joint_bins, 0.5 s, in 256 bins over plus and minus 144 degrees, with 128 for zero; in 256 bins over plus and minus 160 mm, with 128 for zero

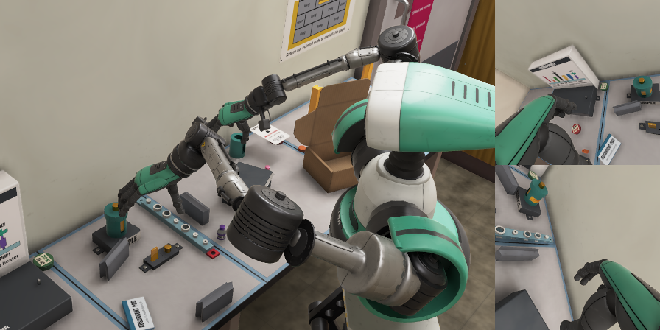R joints 46 119 -67 125 63 -33 27, 338 -514 194, 0 -28 -96, 100 0 0, 68, tips 15 6 125, 24 89 126, 6 90 125, -9 40 66, -21 39 59. L joints 118 13 -109 95 79 -70 86, 489 -63 302, -1 -1 -100, -100 0 1, 96, tips 15 12 123, 21 -106 124, 4 -106 125, -13 -107 122, -28 -104 102. Torso joints 410. Base. Camera 345 1024 1220, -3 -81 -58, -100 -3 9

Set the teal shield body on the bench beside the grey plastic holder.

129 124 117 116 108 135 134 187 128 126 128 128 128 128 128 128 128 127 128 128 128 128 128 128 128 128 128 128 128 128 255 128 128 128 128 128 128 128 128 128 128 128 128 128 128 128 128 128 128 128
